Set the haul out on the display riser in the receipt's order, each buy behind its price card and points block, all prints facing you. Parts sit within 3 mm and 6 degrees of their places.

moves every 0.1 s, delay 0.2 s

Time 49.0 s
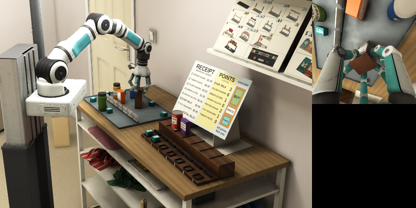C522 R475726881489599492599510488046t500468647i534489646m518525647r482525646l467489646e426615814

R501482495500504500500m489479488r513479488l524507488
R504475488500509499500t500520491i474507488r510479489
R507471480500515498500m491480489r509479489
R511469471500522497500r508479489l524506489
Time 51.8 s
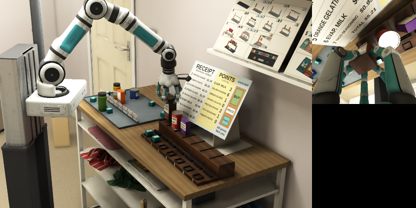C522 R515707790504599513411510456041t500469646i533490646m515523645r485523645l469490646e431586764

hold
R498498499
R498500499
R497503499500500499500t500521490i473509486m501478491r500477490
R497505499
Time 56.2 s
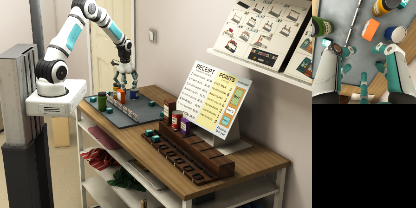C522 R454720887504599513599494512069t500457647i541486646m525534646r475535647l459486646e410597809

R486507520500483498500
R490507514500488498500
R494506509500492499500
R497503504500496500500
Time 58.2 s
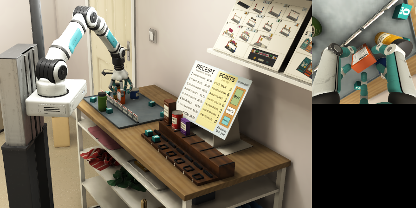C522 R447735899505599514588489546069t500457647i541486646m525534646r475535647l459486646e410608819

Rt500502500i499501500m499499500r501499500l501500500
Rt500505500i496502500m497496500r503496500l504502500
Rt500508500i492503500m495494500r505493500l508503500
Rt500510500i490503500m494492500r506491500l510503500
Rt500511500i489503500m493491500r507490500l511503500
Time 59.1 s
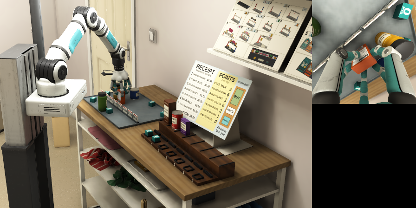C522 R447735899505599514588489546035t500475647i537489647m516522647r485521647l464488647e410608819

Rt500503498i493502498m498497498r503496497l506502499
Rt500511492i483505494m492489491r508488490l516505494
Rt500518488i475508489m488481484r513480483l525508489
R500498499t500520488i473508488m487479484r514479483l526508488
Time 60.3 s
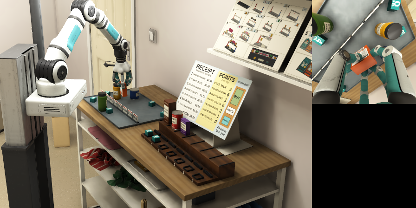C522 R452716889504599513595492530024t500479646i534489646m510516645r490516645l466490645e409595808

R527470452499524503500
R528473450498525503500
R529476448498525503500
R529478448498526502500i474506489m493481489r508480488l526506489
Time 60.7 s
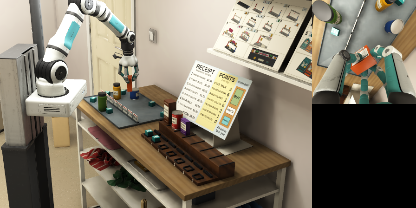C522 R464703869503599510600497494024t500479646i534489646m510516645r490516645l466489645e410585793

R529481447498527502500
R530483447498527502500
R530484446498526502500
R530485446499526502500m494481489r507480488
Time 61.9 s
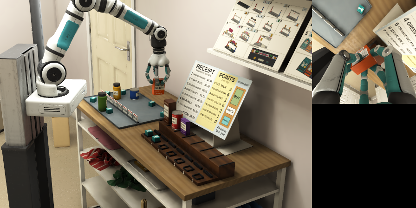C522 R506686798502600501526501404024t500478646i534489646m511516645r489516645l466489646e418579766

R530498445498528500500
R530500445498527499500t500520488m496481490r505480489l527506488
R530502445497527499500
R530504446497527499500
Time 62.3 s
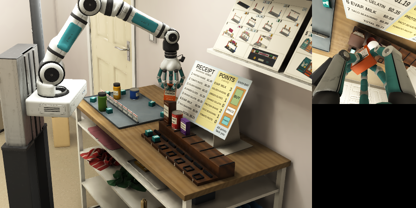C522 R520686774501600499484499401024t500478646i534489646m511516645r489516645l466489646e426583760

R530507446498527499500
R530510446498527499500m497482491
R529514446498526498500
R528518448498526498500r504481490
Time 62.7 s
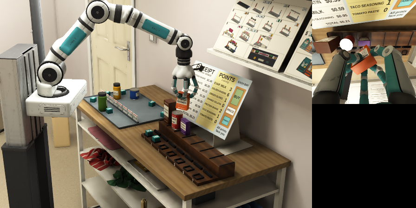C522 R534689750500600495445496417024t500478646i534489646m511516645r489516645l466489646e438591753

R526522453498524498500
R523526458498521498500
R518530466498516498500
R513531475498512498500
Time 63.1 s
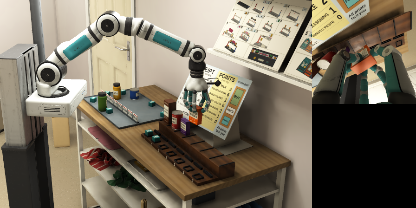C522 R546699729500600493418495442024t500478646i534489646m511516645r489516645l466489646e450605744

R508529485499508498500t500521487m498482491r503481490l527506487
R505525492499504499500
R502520496499502499500
R500514498
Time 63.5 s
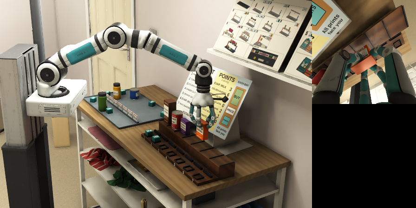C522 R551712721500600491411496454024t500478646i534489646m511516645r489516645l466489645e456615741

R499506499i472506487m499482492r502481491l528506487
hold
hold
hold
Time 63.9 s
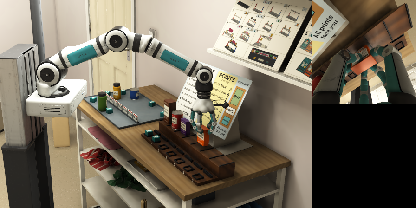C522 R551716720500600491411496455024t500478646i534489646m511516645r489516645l466489645e457617741

hold
R498499500
hold
R498499500
Rm500482492r501481491
hold
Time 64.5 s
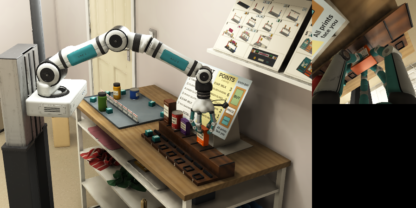C522 R551716721500600491411496455024t500478646i534489646m511516645r489516645l466489645e456616741

hold
R498502499500500499500
R497505499501499498500
R497506499501499498500
R498506499500500498500
R499506499
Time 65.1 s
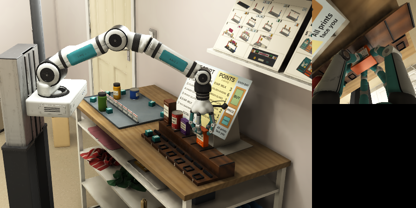C522 R551718721502600491411498454024t500478646i534489646m511516645r489516645l466489645e456616740

R499505500
hold
Rm501483493r500481492l529505486
hold
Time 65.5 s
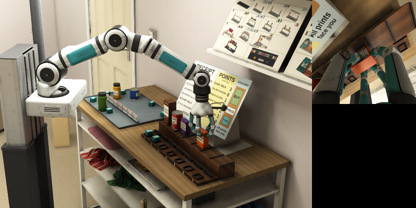C522 R551720721503600491411499454024t500478646i534489646m511516645r489516645l466489645e456616740

hold
Rt500511494i485503495m498493497r502492496l515503494
R498500499t500501500i499500500m499500500r501500500l500500501
Rt500499500i501500500m501500500r499500500l499500500
Rm501500500r499500500
Rt500500499m502500500r499500500
R499499500t500500499i500500499m502501500r498501500l499500500
Rt500496499i504498500m504504500r496504500l496498500
R498496500t500487499i509497500m510512500r490512500l490497500
R498489500t500483500i512496501m511514501r488515501l487496501
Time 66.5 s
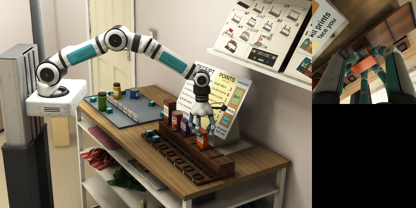C522 R551720721503600491411499454029t500475646i537488646m512518646r488518646l464488646e456616740

R497481501500499500500i510497501m509512501
R492473505500497501500i506498501l495498501
R485466510500494501500t500498500i501500500l499500500
R476463518500490501500i499500500l502500500
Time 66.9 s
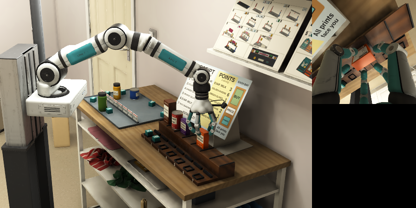C522 R550715721503600491412499453063t500459646i548485647m523531646r477532647l452485647e454611741

R468464527501486501500i498501500
R461469535501483502500i497501500l503501500
R457475541500480503500i497501500l503501500
R457481545500478503500i497501500l503501500
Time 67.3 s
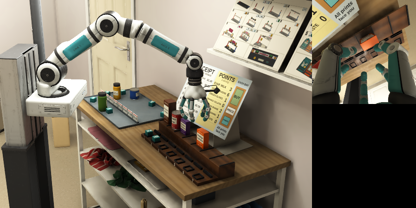C522 R539699731504600492421498438066t500458646i547485647m524533646r476533647l453484647e441594747

R458487548501476503500i497501500l503501500
R460492552501475503500i497501500l503501500
R464496554501474503500i497501500l503501500
R468500556501473503500i497501500l503501500
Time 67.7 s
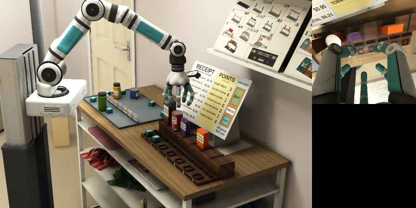C522 R520692751503600493447496415067t500458646i544486647m524533646r476533647l456486647e426582755

R472504558502473503500i497501500l503501500
R477508560502473503500i497501500l503501500
R481511561502473502500
R487515562502473502500
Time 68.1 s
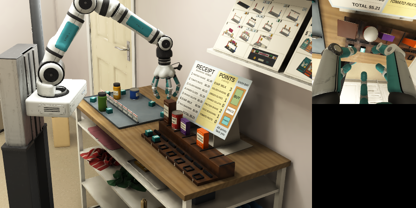C522 R507693777502600495485495401067t500458646i541487647m524533646r476533647l459487647e419579762

R492518561501473502500
R498522560501474501500
R502525559502475501500
R506528556502476501500
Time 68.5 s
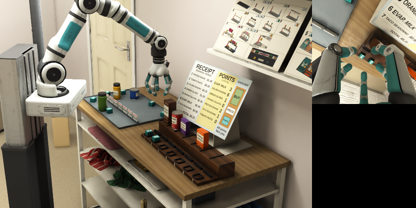C522 R502700804501600496527496404067t500458646i539487647m524533646r476533647l461487647e424584773

R509532553502477501500
R511536549502480500500
R512538543502483500500
R510538533502486500500
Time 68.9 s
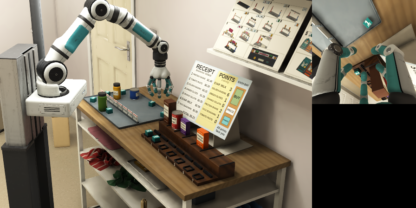C522 R505714829500600498559498419067t500458646i539487647m524533646r476533647l461487647e434597787

R509537524502490500500
R506533515501493499500
R504528508501496499500
R501521504
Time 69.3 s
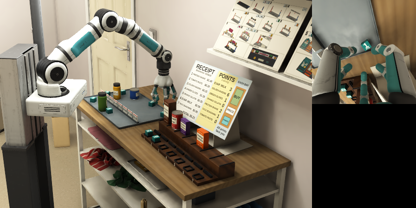C522 R510731843499600499573500432067t500458646i539487647m524533646r476533647l461487647e441611796

R500515501
R499507500
R499501499
hold
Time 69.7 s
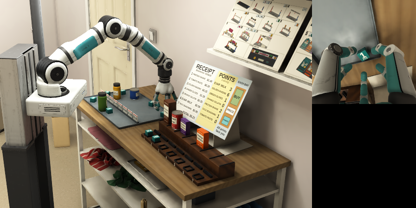C522 R510739845500600500575500434067t500458646i539487647m524533646r476533647l461487647e443616798

hold
hold
R499503499500503500500i498500500m499499500r501499500l502501500
R498508500500505500500t500504501i495501500m497496500r503496500l505502500
R498512500500504500500l505502500
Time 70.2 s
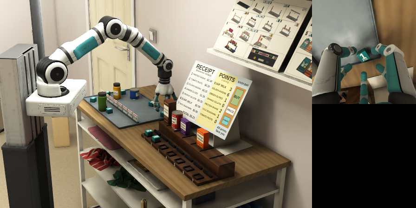C522 R511740845500600500574500433067t500458646i539487647m524533646r476533647l461487647e443617798

R498513500501503499500t500504500i495502500m497496500r503496500l505502500
R499510499t500506500i495502500m497496500r503496500l505502500
R499507499500500500500t500506500i495502500m497496500r503496500l505502500
R499504499i495502500m497496500r503496500l505501500
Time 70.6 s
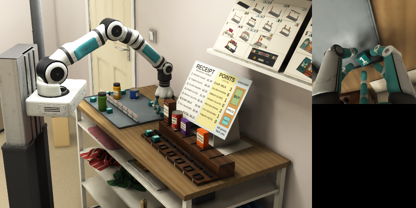C522 R510745845500600500570500429057t500462647i534489647m521529646r479529647l466489647e444619799

Rt500505500i495502500m497496500r503496500l506501500
Rt500506500i495502500m497496500r503496500l506501500
Ri495502500m497496500r503496500l505502500
Rt500505500i495502500m497496500r503496500l506502500
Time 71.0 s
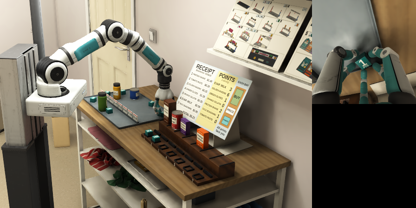C522 R510747845500600500571500429046t500469647i529491647m518524647r482525647l472491647e445620799

Rt500506500i495501500m497496500r503496500l506502500
Ri495501500m497496500r503496500l506502500
Rt500506500i495501500m497496500r503496500l506502499
Rt500502499i498500499m499499499r501499500l502501499
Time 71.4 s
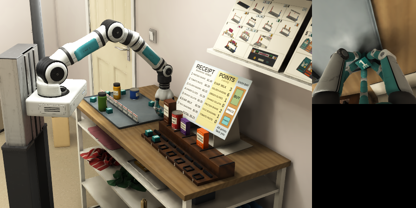C522 R510747845500600500571500429034t500476647i523493647m515520647r485521646l478493647e445621799

Rt500505497i494502496m497495497r503496497l507502496
Rt500508496i489503494m494491495r506492495l511503494
Rt500510495i487504493m493489494r507489494l513504493
Rr505490495
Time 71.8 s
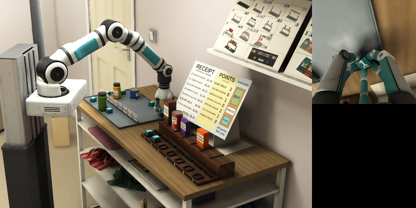C522 R510747845500600500571500429031t500477647i522493647m513519646r487520646l480494647e445621799

R499497499m497490495r502491496
R499490499t500509496
R498482497500501500500m499490496r500491497l513503494
R495473493500503500500
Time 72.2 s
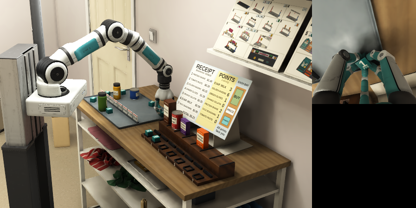C522 R510746845500600500571500429027t500478647i521494646m510518645r490519645l480494646e444619799

R491467487500505500500
R485463478500508500500m500490496r500490496
R480463468500512500500
R477466458500516500500
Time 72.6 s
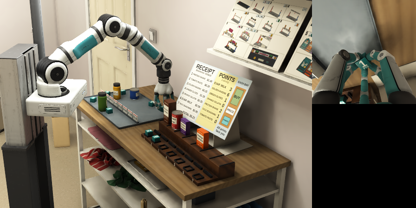C522 R508734841500600500566500425027t500477647i521493646m511518645r489518645l480494647e439607794

R474472451500519501500m501490496r499491497l513504493
R474478446500521501500
R476484443499523501500
R479489440499525501500t500510495i489502495m501490497r498491497l513505493
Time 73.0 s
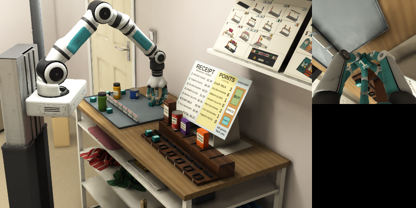C522 R498721823501600501545501411028t500477647i521494646m511518645r489518645l480493647e429590781

R483492439499526500500
R487496438499526500500
R492499437500527501500
R498503437500528501500
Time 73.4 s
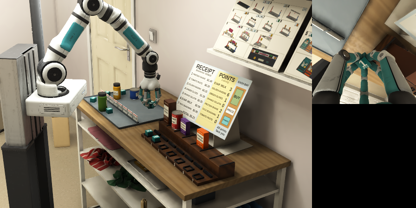C522 R490717796501600500509500400028t500477647i521494646m512517645r488518645l480494646e422581768

R503506437499528500500
R509508438499528500500i488502495m502491497r498491497l513503493
R515510439499527500500
R521513441499527500500
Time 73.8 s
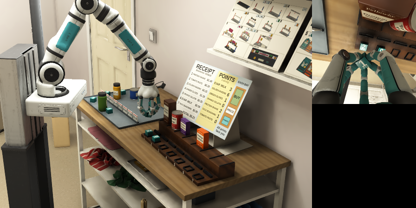C522 R490719769500600501467501406028t500477647i521494646m512517646r488518645l480494646e423581757

R525516444499527500500
R528517449499524500500
R529518455499522500500t500511494i487502494l513502493
R527519462499519499500r497492498
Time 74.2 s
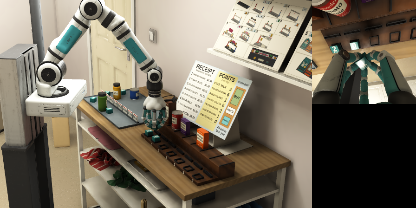C522 R500725744500600501431500427028t500477647i521493646m512517646r488518645l480494646e434588747

R525519469499515499500
R520518477499512499500
R515517483499509499500
R510514489500505499500
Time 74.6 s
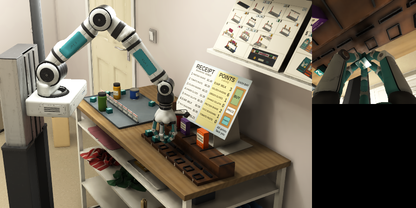C522 R512733729500600501415500448028t500477647i521493646m512517646r488518645l480494646e443598740

R505512494500502500500
hold
R500501500i487501494m502492497l513501494
R499499500500500499500
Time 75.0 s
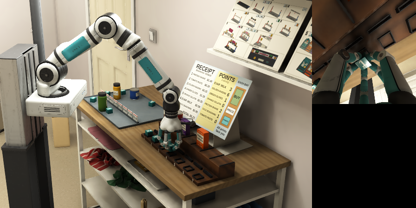C522 R516740724499600500411500454028t500477647i521493646m512517646r488518645l480494646e447603738

hold
hold
R499500500501501501500
R500501501502501502500
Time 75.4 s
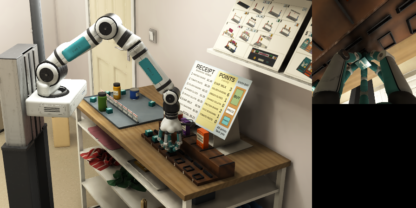C522 R516740724500600500411500454028t500476647i521493646m512517645r488518645l480493646e447603738

R500503500502501501500
R499504499
R499504499i487500494m502493498r498493498
R499505500
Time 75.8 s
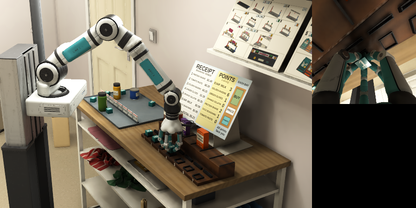C522 R516741725498600502410500456028t500476647i521493646m512517645r488518645l480493646e448604738

R499506500500500501500
R499506500
Rl514500493
hold
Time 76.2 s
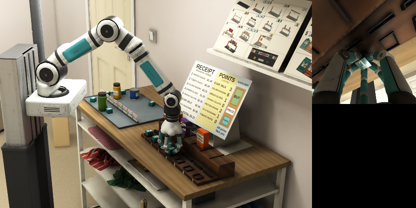C522 R516744725497600502410499456028t500477646i521493646m512518645r488518645l480494646e450606737

hold
R499500500t500509496i491500496m500495498r499496498l511500495
Rt500503499i497500499m500498500r499498500l504500499
Rt500499500i501500500m501500500r499500500l499500500
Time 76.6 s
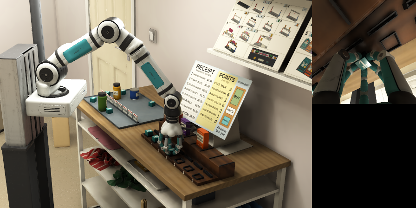C522 R516744725497600502410499456028t500477646i521493646m512518645r488518645l480494646e450606737

Rm501500500r499500500
R499499499t500499500i501499500m501500500r499500500
R499497500t500499500i501499500m501501500r499501500l499499500
R499489500t500497500i503498500m503502500r498502500l497498500
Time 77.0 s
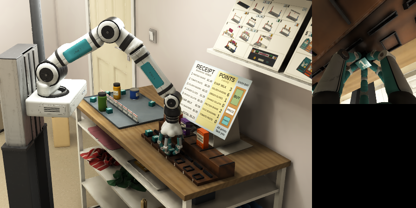C522 R516744725498600502410499456031t500475647i523493646m512519646r487519646l478494647e450606737

R498481501t500493499i507497500m506506500r495506500l491497499
R494477506500498499500t500490499i510497500m507509500r493508500l489496499
R490476514500496499500t500489500i511496501m508510501r492510501l487496500
R484478524500493500500t500490501i511497501m507510501r493510501l489496501
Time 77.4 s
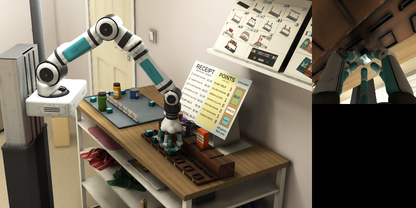C522 R515738726498600502411499455044t500468646i528491646m517524646r483524646l472491646e446602739

R477481533500490500500
R471484543500487500500t500497500r497504500
R467486549501485500500i502499500
R465489552501485500500l499500500
